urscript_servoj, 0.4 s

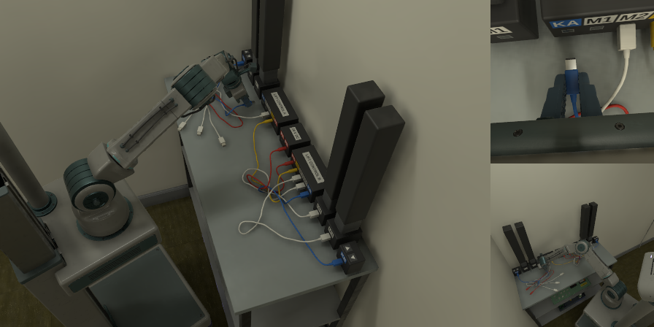R joints 8 58 45 84 -75 51 86, 708 167 47, 40 -13 -91, -32 -95 -1, 14. Torso joints 544. Base. Camera -1 -788 1168, 37 50 -78, 81 -59 0
servoj([0.1404, 1.0050, 0.7922, 1.4722, -1.3119, 0.8937, 1.4932])
rq_move(223)
set_torso([0.544])
set_base([0.000, 0.000, 0.0000])

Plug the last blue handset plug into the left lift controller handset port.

servoj([0.1417, 1.0193, 0.7959, 1.4425, -1.2959, 0.8992, 1.4649])
rq_move(255)
